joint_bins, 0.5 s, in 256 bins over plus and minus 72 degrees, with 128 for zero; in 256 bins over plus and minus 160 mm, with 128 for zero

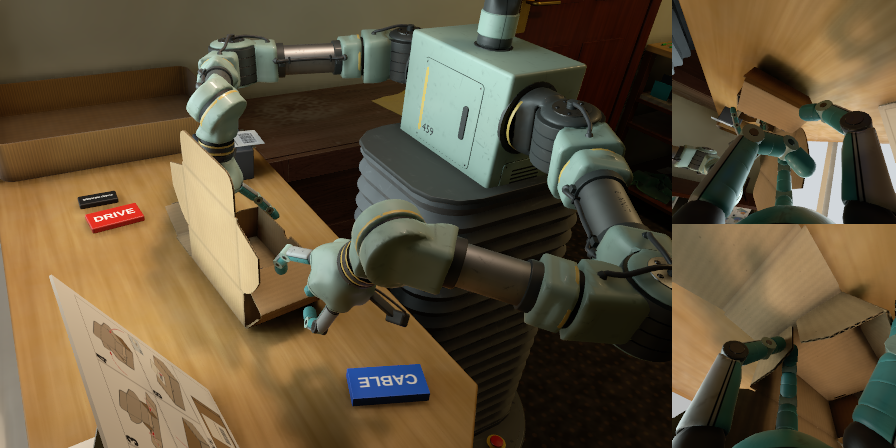R joints 86 26 -84 97 -134 113 98, 521 -93 886, 7 1 -100, -42 91 -2, 68, tips 0 -6 143, 98 56 127, 1 8 142. L joints 81 62 -76 106 -88 79 82, 476 206 952, 6 -64 -77, 44 71 -55, 52, tips 0 28 142, -18 10 95, -47 -27 147. Torso joints 302. Base. Camera 773 750 1482, -43 -71 -55, -88 48 6

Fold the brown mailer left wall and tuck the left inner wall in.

128 128 128 128 128 128 128 125 128 128 128 128 128 128 128 128 128 114 131 132 126 140 115 119 90 128 126 126 128 128 128 128 128 128 128 128 128 128
